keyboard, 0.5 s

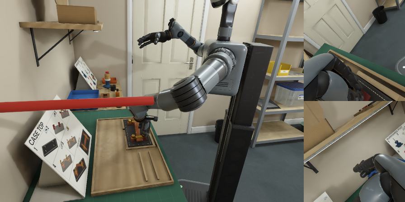R -22 109 1178, -50 40 -77, -82 5 57, 96, tips 17 -13 122, 29 106 123, 6 107 125, -18 107 121. L -10 569 890, 0 100 -2, -21 -2 -98, 3, tips 20 -38 123, 24 -53 123, 6 -63 124, -13 -41 59. Base. Camera 1440, 2 38 92, 100 -5 0

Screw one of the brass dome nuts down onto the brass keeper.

L> a1 r1 i1 e59 l1 x3 thumb 1 -1 -1 ring 0 -2 -2 B 0 0 0.1
